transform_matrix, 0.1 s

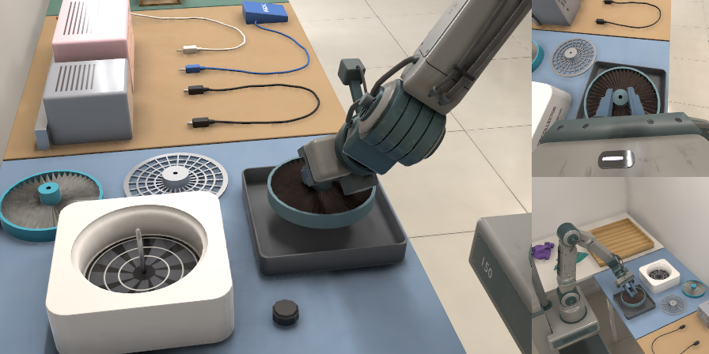R 403 -128 885, 19 -68 -71, -96 -27 -1, 25. Camera 582 591 1392, -12 -81 -57, -99 15 0
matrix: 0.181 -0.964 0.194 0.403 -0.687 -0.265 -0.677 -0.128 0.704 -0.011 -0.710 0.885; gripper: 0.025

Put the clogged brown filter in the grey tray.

matrix: 0.181 -0.964 0.194 0.402 -0.686 -0.265 -0.677 -0.128 0.704 -0.011 -0.710 0.881; gripper: 0.000
